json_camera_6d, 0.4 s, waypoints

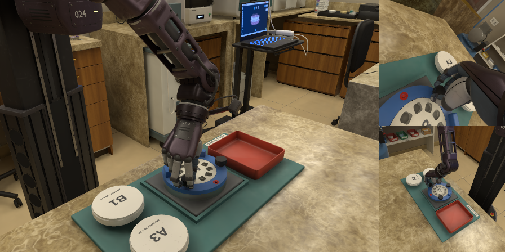R -2 105 592, 0 89 46, -36 43 -83, 13, tips 16 26 104, 23 51 104, 1 52 104, -8 34 51, -17 34 46. Base. Camera 427, 0 -89 -45
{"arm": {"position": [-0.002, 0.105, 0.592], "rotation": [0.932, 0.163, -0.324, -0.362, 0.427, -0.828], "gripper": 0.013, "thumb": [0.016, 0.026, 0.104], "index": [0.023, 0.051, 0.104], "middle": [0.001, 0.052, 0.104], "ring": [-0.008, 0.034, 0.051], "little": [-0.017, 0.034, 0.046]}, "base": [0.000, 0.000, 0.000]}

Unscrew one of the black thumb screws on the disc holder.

{"arm": {"position": [-0.002, 0.106, 0.591], "rotation": [0.906, -0.188, 0.378, 0.422, 0.419, -0.804], "gripper": 0.001, "thumb": [0.011, 0.038, 0.100], "index": [0.019, 0.047, 0.103], "middle": [0.005, 0.047, 0.103], "ring": [-0.008, 0.035, 0.048], "little": [-0.018, 0.034, 0.043]}, "base": [0.000, 0.000, 0.000]}
